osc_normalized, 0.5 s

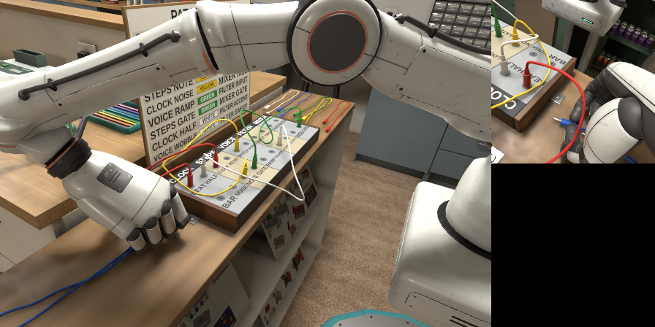R 577 248 1, 6 -33 -94, -98 -18 0, 0, tips 25 53 154, 26 78 156, 9 62 98, -14 57 88, -30 57 79. Base. Camera 234 579 421, 40 -76 -51, -87 -50 6

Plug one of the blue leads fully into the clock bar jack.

[-0.009, 0.042, 0.131, 0.000, 0.000, 0.000, 0.99, -0.005, 0.006, 0.001, 0.002, 0.002, 0.006, 0.001, 0.007, -0.027, -0.002, 0.008, -0.024, -0.004, 0.007, -0.017, 0.000, 0.000, 0.000]
